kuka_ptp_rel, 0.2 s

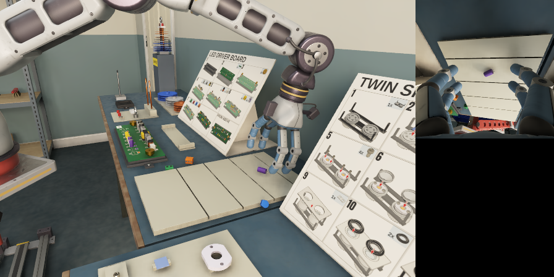R joints 68 59 56 4 79 70, 574 -621 55, -2 26 -97, -76 -63 -15, 95, tips 19 -56 147, 18 54 147, -18 55 147, -18 -55 147. Torso joints 361. Base. Camera -45 -692 339, 87 32 -37, 35 -94 0

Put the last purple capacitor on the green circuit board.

PTP_REL {A1 -0.62, A2 -1.75, A3 3.23, A4 -0.57, A5 -3.13, A6 -15.82}
GRIP(79.6)
SET_thumb({thumb_x 0.0, thumb_y 4.7, thumb_z -1.0})
SET_index({index_x 0.0, index_y -6.3, index_z -1.0})
SET_middle({middle_x 0.0, middle_y -7.2, middle_z -1.0})
SET_ring({ring_x 0.0, ring_y 6.4, ring_z -1.0})
